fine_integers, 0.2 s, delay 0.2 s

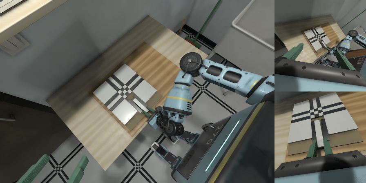R 352 7 64, 76 -1 -65, 0 -100 0, 21. L 389 314 456, 38 -64 -67, -70 -67 25, 110. Base. Camera 294 136 806, 23 -23 -95, -73 -68 -1
35167,731,6426,28483,-43,13152,2096,38902,31432,45614,23269,-8479,8505,11000,0,0,0

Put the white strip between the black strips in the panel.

35347,662,6101,28351,-31,13561,1303,38892,31431,45641,23268,-8479,8505,11000,-14,-8,-3
